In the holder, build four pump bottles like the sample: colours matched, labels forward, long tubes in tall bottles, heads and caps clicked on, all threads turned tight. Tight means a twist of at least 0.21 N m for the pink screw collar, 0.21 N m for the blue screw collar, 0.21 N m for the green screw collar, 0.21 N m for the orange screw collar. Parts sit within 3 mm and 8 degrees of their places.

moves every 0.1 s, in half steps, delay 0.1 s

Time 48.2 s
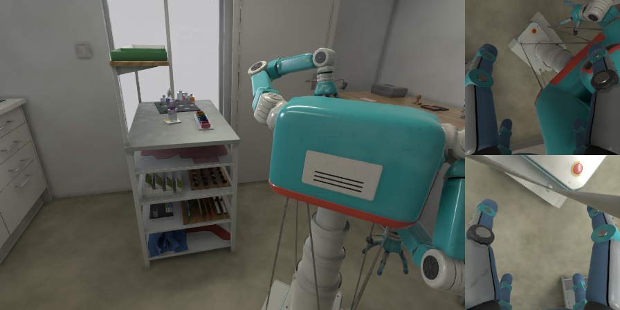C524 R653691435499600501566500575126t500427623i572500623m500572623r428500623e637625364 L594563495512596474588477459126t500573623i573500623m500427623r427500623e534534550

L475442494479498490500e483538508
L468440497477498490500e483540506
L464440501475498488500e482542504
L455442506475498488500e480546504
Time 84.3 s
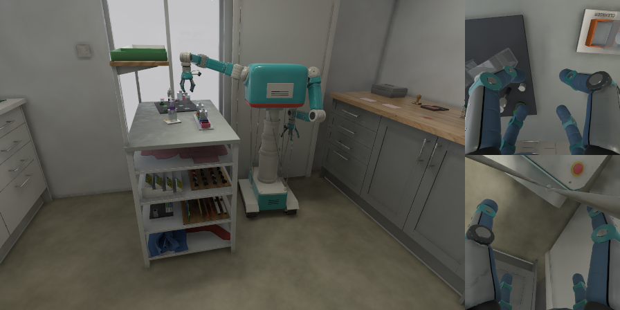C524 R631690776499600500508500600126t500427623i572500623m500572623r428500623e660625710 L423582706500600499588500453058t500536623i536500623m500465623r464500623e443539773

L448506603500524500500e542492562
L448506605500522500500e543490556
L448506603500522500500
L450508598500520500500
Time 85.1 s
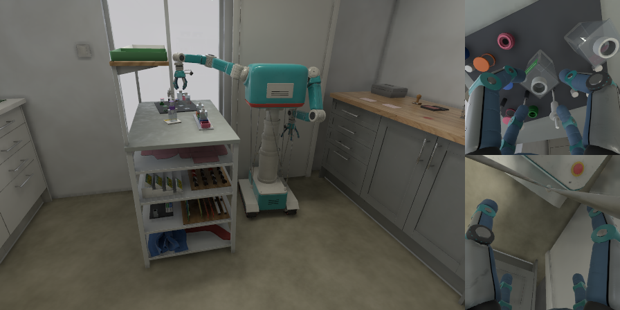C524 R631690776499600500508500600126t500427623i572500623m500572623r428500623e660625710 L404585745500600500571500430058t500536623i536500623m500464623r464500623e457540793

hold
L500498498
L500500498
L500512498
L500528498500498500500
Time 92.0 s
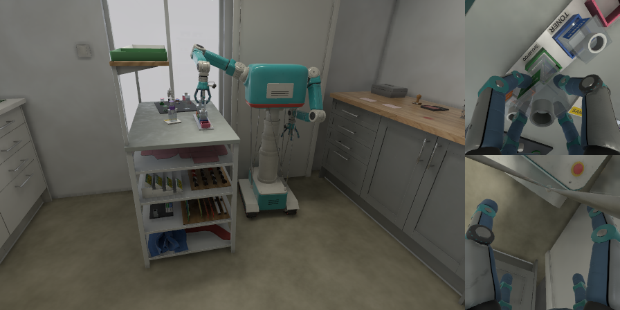C524 R631690776499600500508500600126t500427623i572500623m500572623r428500623e660625710 L454592660497600491525492404039t500526623i526500623m500474623r474500622e441522735

L493510487515500493500
L495512491
hold
hold
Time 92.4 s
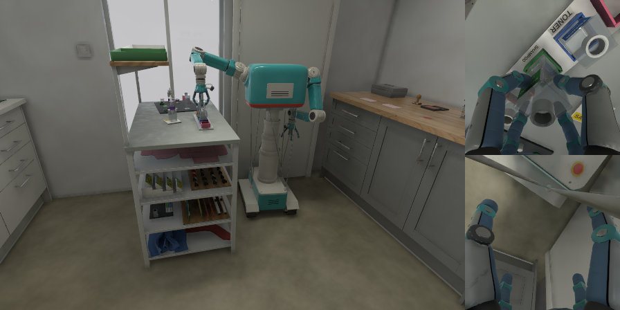C524 R631690776499600500508500600126t500427623i572500623m500572623r428500623e660625710 L453595658501600500525500403039t500526623i526500623m500474623r474500622e440526728

L500498500
hold
L500500500
L500510500
L500520500t500492497i488500496m500512496r511500497
L500514500t500497499i496500499m500504499r504500499
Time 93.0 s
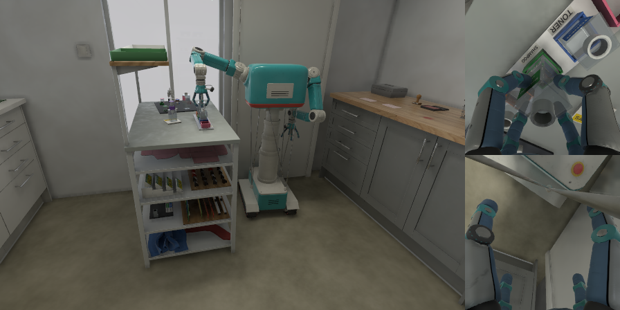C524 R631690776499600500508500600126t500427623i572500623m500572623r428500623e660625710 L453597658501600500525500403039t500526623i526500623m500474623r474500622e440526728

Lt500501500i501500500m500499500r499500500
Lt500502500i502500500m500498500r498500500
Lt500503500i503500500m500497500r497500500
Lt500504500i504500500m500496500r496500500
Lt500506500i507500500m500493500r494500500
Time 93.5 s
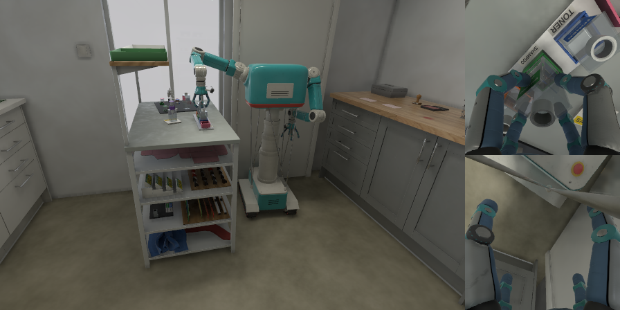C524 R631690776499600500508500600126t500427623i572500623m500572623r428500623e660625710 L453598658501600500525500403044t500529623i528500623m500472623r471500623e440526727

Lt500505500r495500500
Lr496500500
Lm500498500
hold
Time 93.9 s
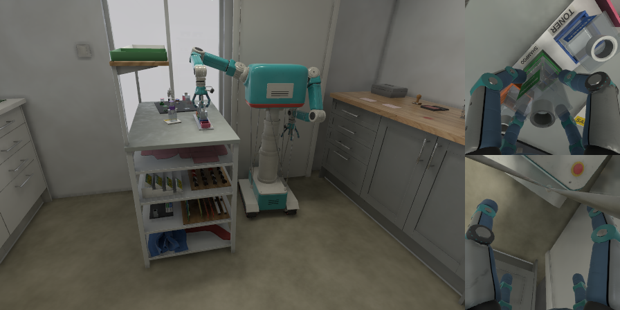C524 R631690776499600500508500600126t500427623i572500623m500572623r428500623e660625710 L453598658501600500525500403056t500535623i535500623m500465623r465500623e440526727

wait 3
L500494500
L500476500
L498454502
L495440508500504500500
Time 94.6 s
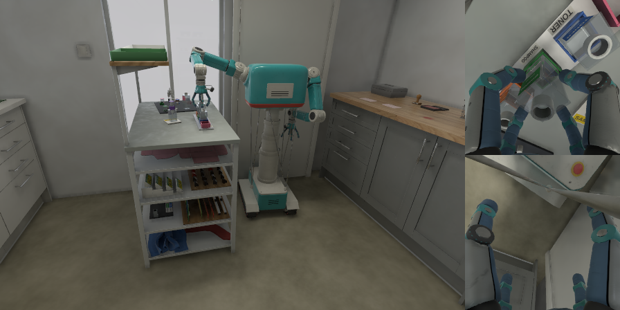C524 R631690776499600500508500600126t500427623i572500623m500572623r428500623e660625710 L453595658501600500525499403057t500535623i535500623m500465623r465500623e440526728

L490438519500510500500
L478444538500520500500
L466456559500528500500
L456474578500536500500
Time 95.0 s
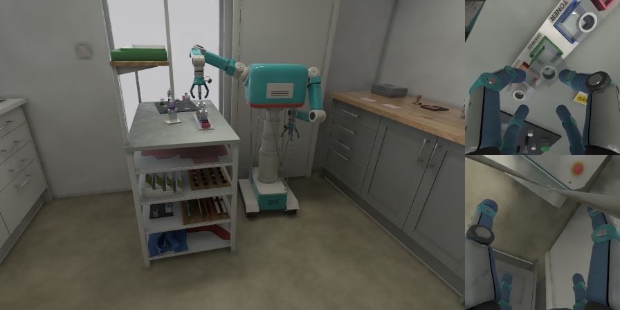C524 R631690776499600500508500600126t500427623i572500623m500572623r428500623e660625710 L449583664501600499515499401057t500535623i535500623m500465623r465500623e440522734

L451488592502542500500
L448498597502546500500
L448504597500546500500
L448508597500544500500
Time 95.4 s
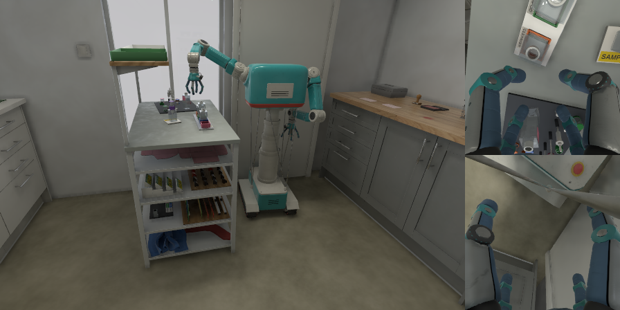C524 R631690776499600500508500600126t500427623i572500623m500572623r428500623e660625710 L439581684500600500483500401057t500535623i535500623m500465623r465500623e446515753

L448508597500544500500
L448508597500544500500
L448508597502544500500
L451506594502544500500
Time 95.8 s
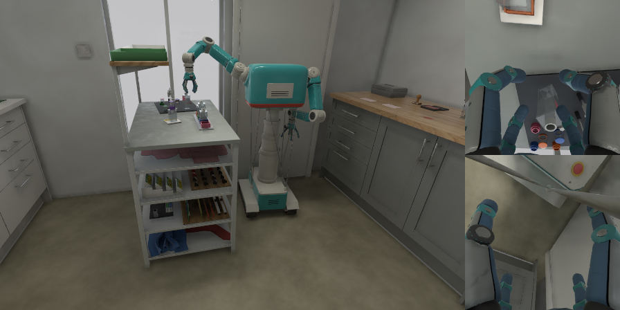C524 R631690776499600500508500600126t500427623i572500623m500572623r428500623e660625710 L427583705500600499451500413057t500535623i535500623m500465623r465500623e454510769

L453506588500542500500
L463506571500532502500
L473504550500522502500
L486500525500512500500
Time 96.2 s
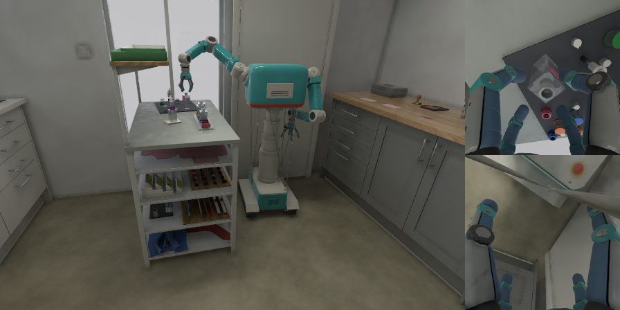C524 R631690776499600500508500600126t500427623i572500623m500572623r428500623e660625710 L418585723500600499430499429057t500535623i535500623m500465623r465500623e460509778

hold
L500498498502500500500
hold
L500500498
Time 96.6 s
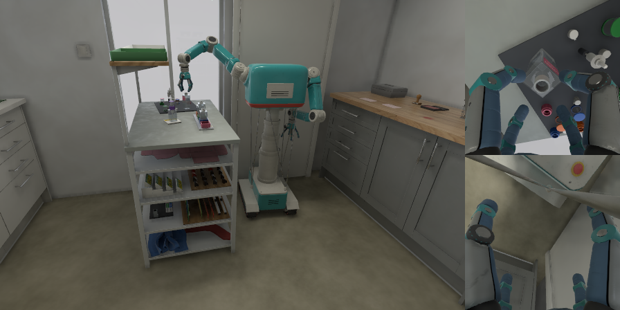C524 R631690776499600500508500600126t500427623i572500623m500572623r428500623e660625710 L417585725500600500427500432057t500535623i535500623m500465623r465500623e461509779

L500514500
L500528500500498500500
L502540498
L502544498500498500500
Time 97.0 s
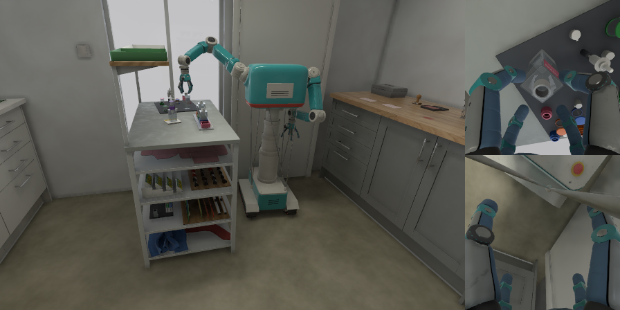C524 R631690776499600500508500600126t500427623i572500623m500572623r428500623e660625710 L417590725500600500428500431057t500535623i535500623m500465623r465500623e460510778

L502542500500498500500
L500536500500498500500
L500520500500498500500
hold
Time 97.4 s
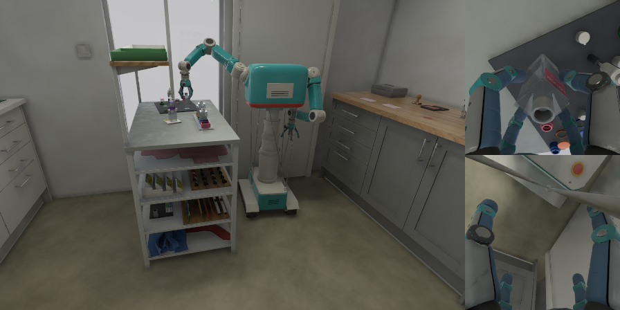C524 R631690776499600500508500600126t500427623i572500623m500572623r428500623e660625710 L417599724500600500428500430057t500535623i535500623m500465623r465500623e457513777

L500498500
Lt500496500i496500500m500504500r504500500
Li495500500m500505500
Lt500496500i495500500m500505500r505500500
Lt500496500i495500500m500505500r504500500
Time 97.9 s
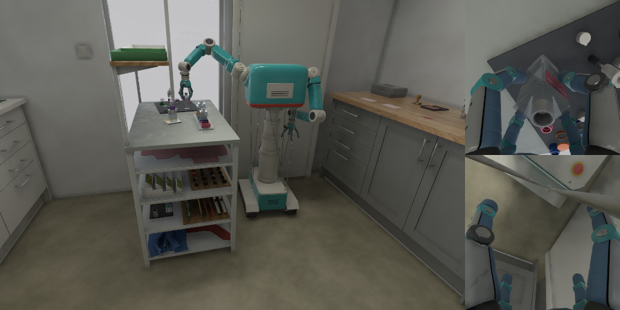C524 R631690776499600500508500600126t500427623i572500623m500572623r428500623e660625710 L417599724500600500429500430052t500532623i533500623m500467623r467500623e457513777

Lt500496500i495500500m500505500r504500500
Lt500496500i495500500m500505500r504500500
Lt500496500i495500500m500505500r504500500
Lt500501500i498500500m500501500r502500500
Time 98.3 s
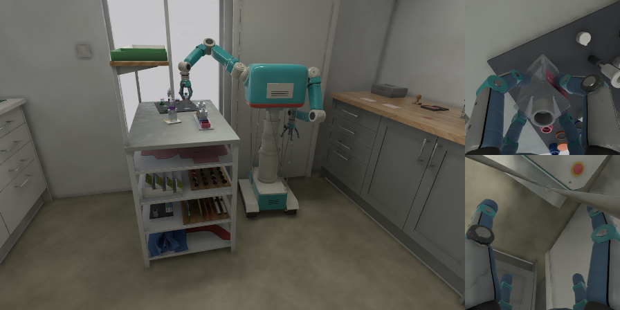C524 R631690776499600500508500600126t500427623i572500623m500572623r428500623e660625710 L417599724500600500429500430042t500528623i527500624m500473624r472500623e457513777

Lt500496499i494500498m500507498r506500499
Lt500492497i488500495m500513495r512500496
Lt500488495i483500492m500518492r517500493
L500490500t500489496i484500494m500517493
L500484500
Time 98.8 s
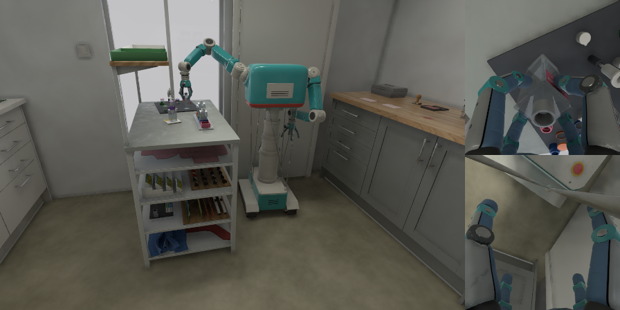C524 R631690776499600500508500600126t500427623i572500623m500572623r428500623e660625710 L417599725500600500429500430039t500527622i525500622m500474623r473500623e457513777

L500486500
Li484500494
hold
hold
L504486484500492500500
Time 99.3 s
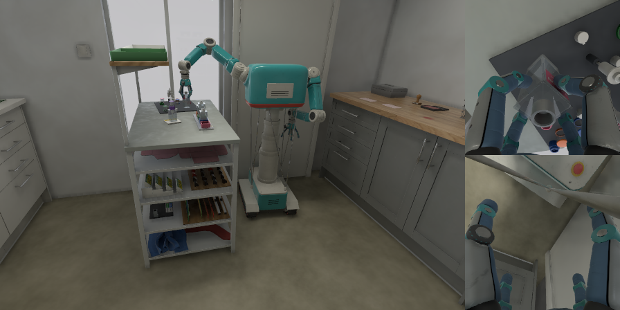C524 R631690776499600500508500600126t500427623i572500623m500572623r428500623e660625710 L417597725500600500429500430039t500527623i526500623m500474623r473500623e457513777

L507476465500482500500
L512474435500466500500
L515474411500452500500
L518474393500442500500
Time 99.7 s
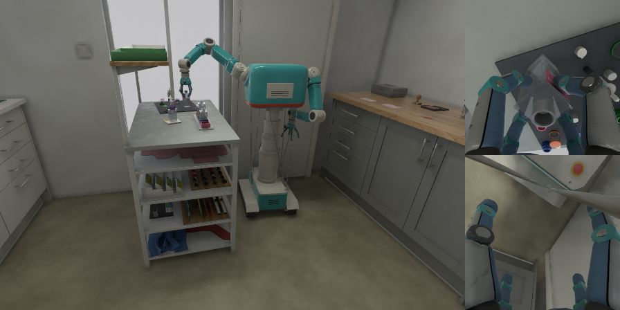C524 R631690776499600500508500600126t500427623i572500623m500572623r428500623e660625710 L419593717500600500439500421039t500527623i526500623m500474623r473500623e455513774

L521474386500438500500
L522476382500438500500
L520476381500438500500
L522478382500436502500
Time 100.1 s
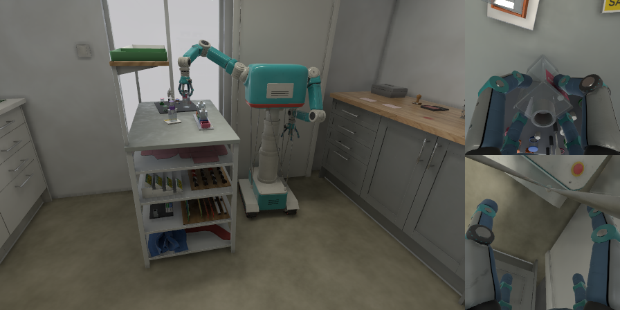C524 R631690776499600500508500600126t500427623i572500623m500572623r428500623e660625710 L423588693500600500480500402039t500527623i526500623m500474623r473500623e446517760

L524480382502436502500
L524482382502436502500
L524486382498434500500
L527490384496430500500
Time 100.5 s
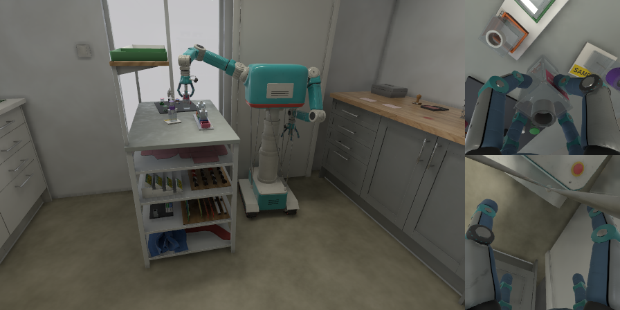C524 R631690776499600500508500600126t500427623i572500623m500572623r428500623e660625710 L428584667499600501528501404039t500527623i526500623m500474623r473500623e440524738

L531496384492426499500
L539502387490422499500
L546506394486418499500
L555508409486414497500
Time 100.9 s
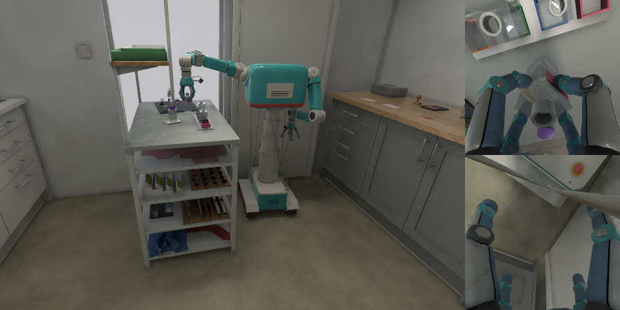C524 R631690776499600500508500600126t500427623i572500623m500572623r428500623e660625710 L435583642501600496574496433039t500527623i526500623m500474623r473500623e440532717

L566510424486414495500
L574514443489416493500
L576516459491420493500
L565512476493436493500
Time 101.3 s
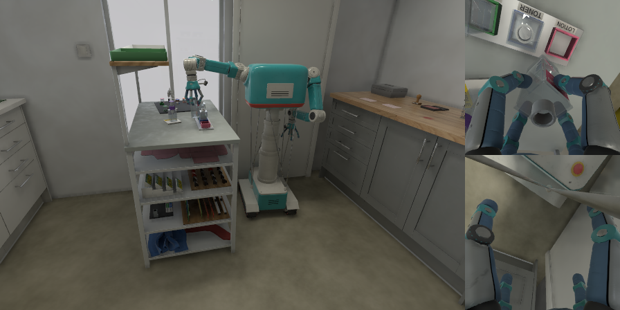C524 R631690776499600500508500600126t500427623i572500623m500572623r428500623e660625710 L449586625510599489599489490039t500527623i526500623m500474623r473500623e444537703

L549508491495456493500
L526504499498478498500
hold
L500498500500500500500
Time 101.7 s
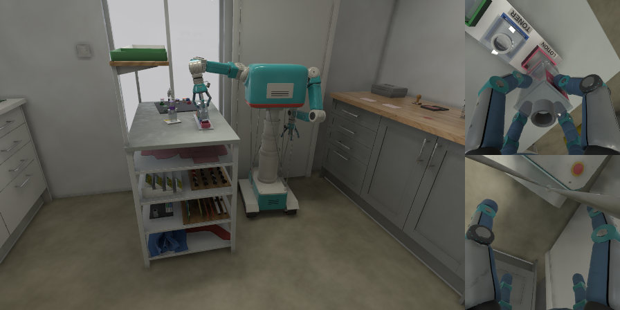C524 R631690776499600500508500600126t500427623i572500623m500572623r428500623e660625710 L460588622517598490596486525039t500527623i526500623m500474623r473500623e446539699

hold
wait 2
L500498502
hold
L500498502
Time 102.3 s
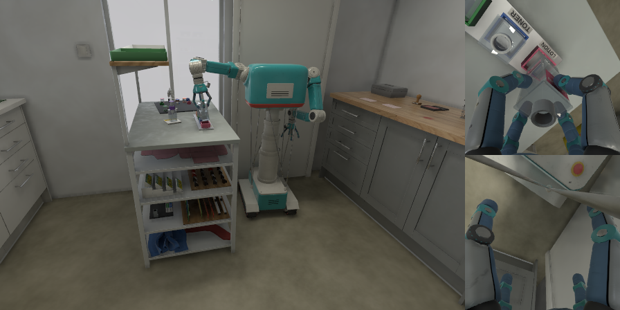C524 R631690776499600500508500600126t500427623i572500623m500572623r428500623e660625710 L460588622517598490596486525039t500527623i526500623m500474623r473500623e446539699

hold
hold
L500502500
L500506500
L502512500
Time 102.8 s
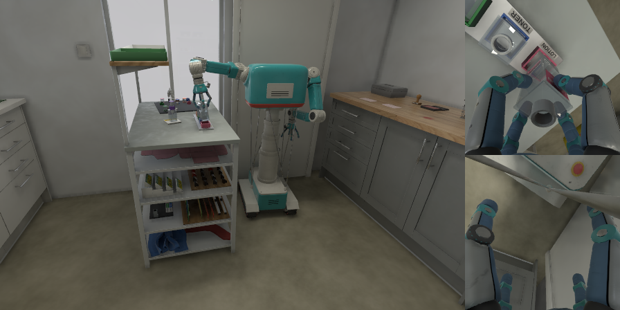C524 R631690776499600500508500600126t500427623i572500623m500572623r428500623e660625710 L460589622517598490596486525039t500527623i526500623m500474623r473500623e446539700

L500514502i485501494m500516494r516501494
L493508505i485501494r516501494
L489502507i485501494r516501494
L498500500505500509500i485501494r516501494
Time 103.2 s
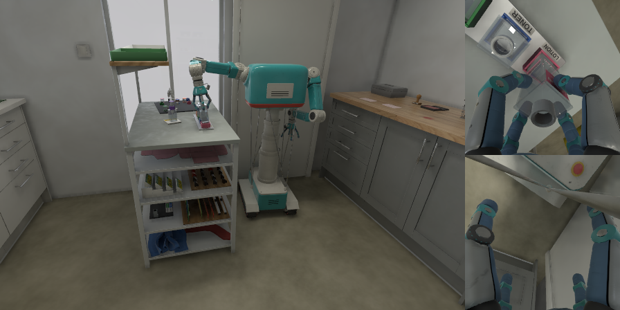C524 R631690776499600500508500600126t500427623i572500623m500572623r428500623e660625710 L459592622517598490596486525039t500527623i526500623m500474623r473500623e446540700

L511500493510500517500i485501494r516501494
L517504490514500523500i485501494r516501494
L517506490512500521500i485501494r516501494
L515510493509500513500i485501494r516501494
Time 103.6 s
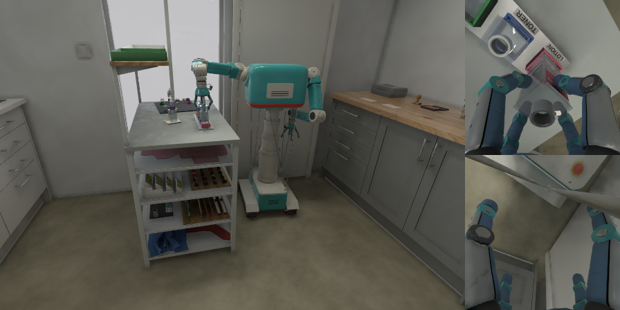C524 R631690776499600500508500600126t500427623i572500623m500572623r428500623e660625710 L461593621505600497597496525039t500527623i526500623m500474623r473500623e448541696

L509512495i485501494r516501494
L504508498i485501494r516501494
Li485501494r516501494
Li485501494r516501494
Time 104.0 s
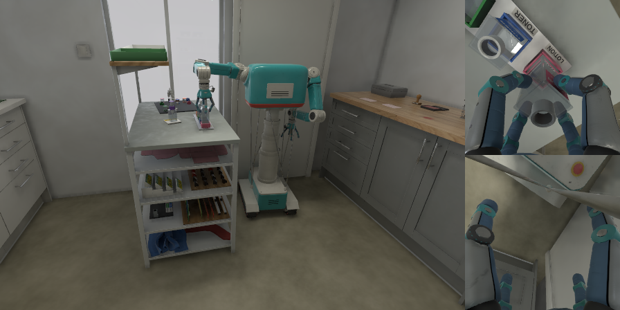C524 R631690776499600500508500600126t500427623i572500623m500572623r428500623e660625710 L463595620501600500597499525039t500527623i526500623m500474623r473500623e451542692

Li485501494r516501494
L500500500i485502494r516502494
L500508500i485502494r516502494
L500518502t500492497i488501496m500512496r512501496
L500514502t500497499i496500499m500504499r504500499
Lt500501500i501500500m500499500r499500500
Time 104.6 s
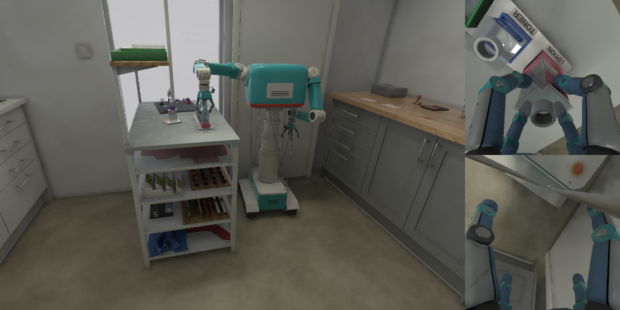C524 R631690776499600500508500600126t500427623i572500623m500572623r428500623e660625710 L463597620501600500597499525039t500527623i526500623m500474623r473500623e450542692

L500500500t500502500i502500500m500498500r498500500
Lt500503500i503500500m500497500r497500500
Lt500504500i504500500m500496500r496500500
Lt500507500i507500500m500492500r494500500
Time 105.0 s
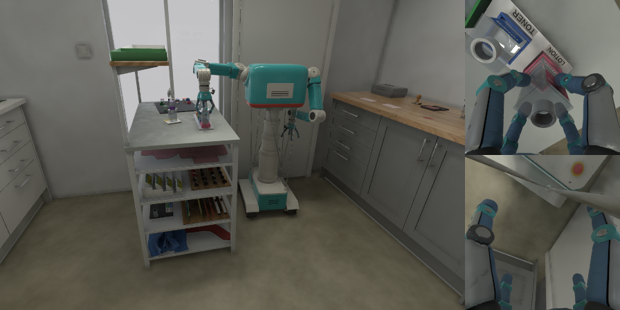C524 R631690776499600500508500600126t500427623i572500623m500572623r428500623e660625710 L463598620501600500597499525045t500530623i528500623m500471623r470500623e450543692

Lt500505500
Li505500500
Lm500498500r498500500
hold
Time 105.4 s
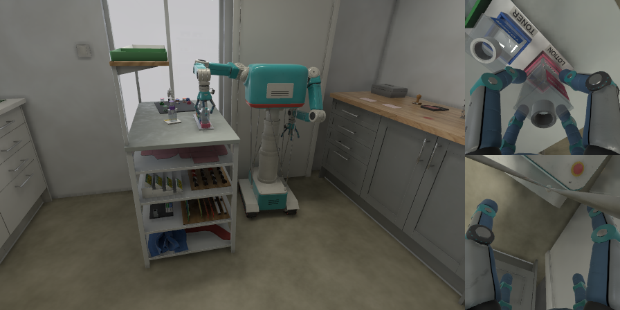C524 R631690776499600500508500600126t500427623i572500623m500572623r428500623e660625710 L463598620501600500597499525057t500535623i535500623m500464623r465500623e450543692

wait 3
L500496500
L500484500
L500468500
L500452500
L500444500
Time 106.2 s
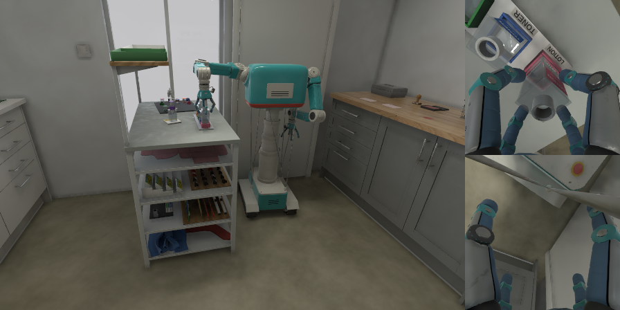C524 R631690776499600500508500600126t500427623i572500623m500572623r428500623e660625710 L463595620501600500597499525058t500535623i536500623m500464623r465500623e451542692

L502448500
L502460500
L500478500
hold
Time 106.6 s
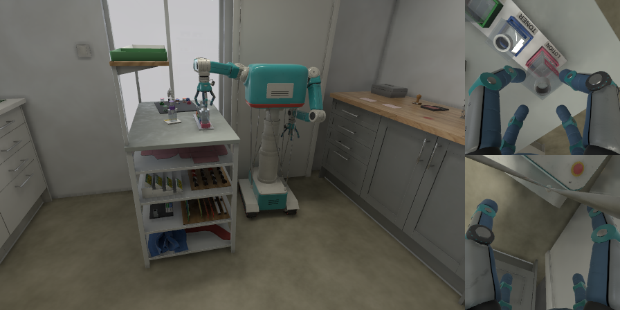C524 R631690776499600500508500600126t500427623i572500623m500572623r428500623e660625710 L463585620501600500597499525058t500535623i536500623m500464623r465500623e451539692

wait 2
Lt500502501i503500501m500498500r497500501
Lt500511503i514500502m500489502r484500502
Lt500523503i537500499m500476502r461500498
Lt500531500i548500491m500469500r449500489
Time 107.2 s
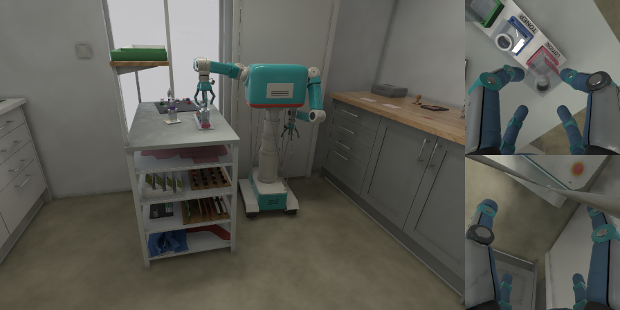C524 R631690776499600500508500600126t500427623i572500623m500572623r428500623e660625710 L463584620501600500597499525064t500539624i540500624m500461624r460500624e451539692

Li539500488m500473498r462500489
Lt500515497i523500489r479500489
Lt500507498i511500493r488500490
Li509500493
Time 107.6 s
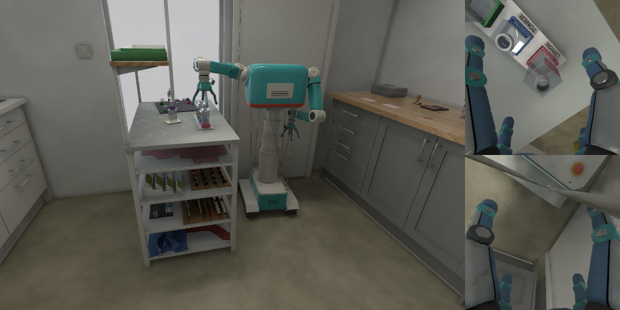C524 R631690776499600500508500600126t500427623i572500623m500572623r428500623e660625710 L463584620501600500597499525126t500569624i587500616m500429624r411500615e451539692

Lr492500493
L493496511t500490500i505500496m500508500r495500495
L481496530500502500500t500487500m500512500
L465496555500506500500t500489499
